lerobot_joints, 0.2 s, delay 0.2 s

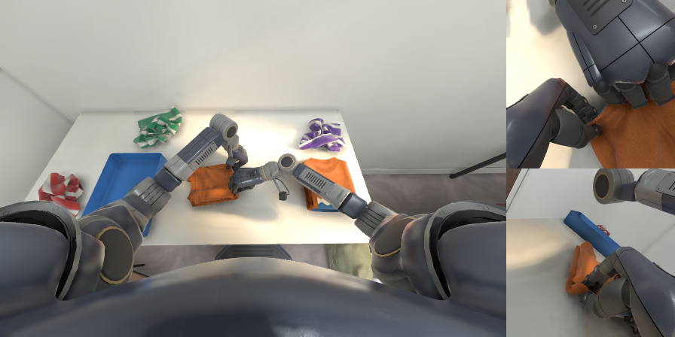R joints 46 33 -97 81 103 -53 -88, 337 71 20, -8 50 -86, -14 85 50, 2, tips 15 36 124, 22 54 127, 5 52 126, -13 49 122, -28 49 109. L joints 22 39 -65 80 40 -92 -38, 444 93 19, -9 49 -87, -15 85 50, 3, tips 16 -34 125, 21 -53 126, 4 -52 126, -13 -47 122, -28 -49 109. Torso joints 618. Base. Head 0 62. Camera 97 0 661, 47 0 -88, 0 -100 0
{"right_j1.pos": 46.2, "right_j2.pos": 32.7, "right_j3.pos": -97.1, "right_j4.pos": 80.6, "right_j5.pos": 103.2, "right_j6.pos": -53.2, "right_j7.pos": -88.0, "right_grip.pos": 2, "right_thumb_x.pos": 15.5, "right_thumb_y.pos": 35.8, "right_thumb_z.pos": 123.8, "right_index_x.pos": 21.7, "right_index_y.pos": 53.7, "right_index_z.pos": 126.6, "right_middle_x.pos": 4.8, "right_middle_y.pos": 52.2, "right_middle_z.pos": 126.3, "right_ring_x.pos": -12.7, "right_ring_y.pos": 49.2, "right_ring_z.pos": 122.3, "right_little_x.pos": -27.8, "right_little_y.pos": 48.9, "right_little_z.pos": 108.8, "left_j1.pos": 22.0, "left_j2.pos": 39.5, "left_j3.pos": -64.6, "left_j4.pos": 79.5, "left_j5.pos": 39.7, "left_j6.pos": -91.8, "left_j7.pos": -38.0, "left_grip.pos": 3, "left_thumb_x.pos": 15.5, "left_thumb_y.pos": -34.4, "left_thumb_z.pos": 125.1, "left_index_x.pos": 21.4, "left_index_y.pos": -52.9, "left_index_z.pos": 126.4, "left_middle_x.pos": 4.5, "left_middle_y.pos": -52.1, "left_middle_z.pos": 126.1, "left_ring_x.pos": -12.9, "left_ring_y.pos": -47.2, "left_ring_z.pos": 122.1, "left_little_x.pos": -27.8, "left_little_y.pos": -49.1, "left_little_z.pos": 109.2, "t1.pos": 618.5, "forward.pos": 0.0, "left.pos": 0.0, "turn_left.pos": 0.0, "pan.pos": -0.1, "tilt.pos": 61.9}

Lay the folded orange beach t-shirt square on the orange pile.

{"right_j1.pos": 45.8, "right_j2.pos": 35.1, "right_j3.pos": -98.6, "right_j4.pos": 83.0, "right_j5.pos": 103.1, "right_j6.pos": -51.3, "right_j7.pos": -84.6, "right_grip.pos": 0, "right_thumb_x.pos": 20.2, "right_thumb_y.pos": 72.9, "right_thumb_z.pos": 104.7, "right_index_x.pos": 19.1, "right_index_y.pos": 28.9, "right_index_z.pos": 114.6, "right_middle_x.pos": 4.9, "right_middle_y.pos": 38.3, "right_middle_z.pos": 119.1, "right_ring_x.pos": -12.2, "right_ring_y.pos": 46.8, "right_ring_z.pos": 121.3, "right_little_x.pos": -27.8, "right_little_y.pos": 48.8, "right_little_z.pos": 108.8, "left_j1.pos": 22.7, "left_j2.pos": 40.0, "left_j3.pos": -63.8, "left_j4.pos": 81.1, "left_j5.pos": 40.9, "left_j6.pos": -93.2, "left_j7.pos": -38.1, "left_grip.pos": 0, "left_thumb_x.pos": 20.3, "left_thumb_y.pos": -75.2, "left_thumb_z.pos": 103.4, "left_index_x.pos": 18.6, "left_index_y.pos": -28.4, "left_index_z.pos": 114.5, "left_middle_x.pos": 5.0, "left_middle_y.pos": -39.8, "left_middle_z.pos": 119.5, "left_ring_x.pos": -12.8, "left_ring_y.pos": -46.8, "left_ring_z.pos": 121.9, "left_little_x.pos": -27.8, "left_little_y.pos": -49.7, "left_little_z.pos": 109.1, "t1.pos": 618.0, "forward.pos": 0.0, "left.pos": -0.1, "turn_left.pos": 0.0, "pan.pos": -0.1, "tilt.pos": 61.9}
